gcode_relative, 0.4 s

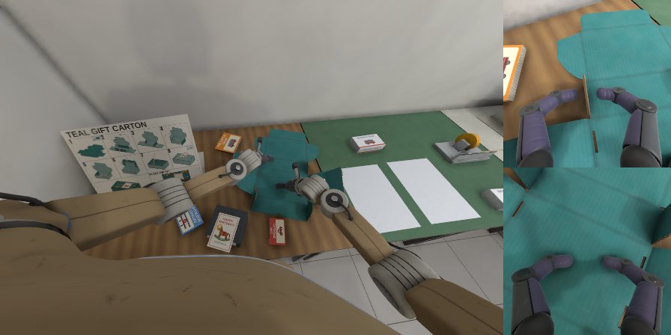R 485 -51 4, 51 25 -82, 43 -90 0, 43, tips 0 -29 130, 0 30 130. L 581 94 39, 71 -7 -70, -7 -100 4, 24, tips 0 21 130, 0 -20 130. Base. Head 14 55. Camera 83 17 658, 56 14 -82, 24 -97 0

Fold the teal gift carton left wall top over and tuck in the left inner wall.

T1 G91 G1 X0.4 Y0.1 Z-0.2 A0.0 B0.0 C0.0 S27.8
T1 M100 (thumb) 0.0 9.5 -3.0
T1 M100 (index) 0.0 -19.5 -9.1
T2 G91 G1 X1.2 Y-0.8 Z-0.8 A0.0 B0.0 C0.0 S16.6
T2 M100 (thumb) 0.0 -2.8 0.3
T2 M100 (index) 0.0 4.5 0.2
